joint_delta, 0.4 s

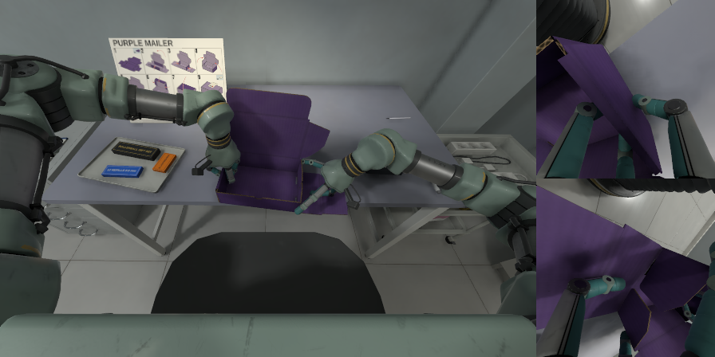R joints 57 51 -69 115 -117 76 133, 437 -131 764, 5 54 -84, 12 83 54, 134, tips 0 -9 139, 97 54 128, -91 52 133. L joints 99 28 -114 103 -110 81 135, 481 124 786, 0 0 -100, 9 100 0, 5, tips 0 18 145, 5 -4 142, -5 -4 142. Torso joints 261. Base. Head 0 53. Camera 98 -1 1288, 60 0 -80, 0 -100 0

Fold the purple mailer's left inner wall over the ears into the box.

R493496495490507494480507t500479509i500500500m509498507 L502501500498501502497501t500481490i481511486m519512486 B500500500
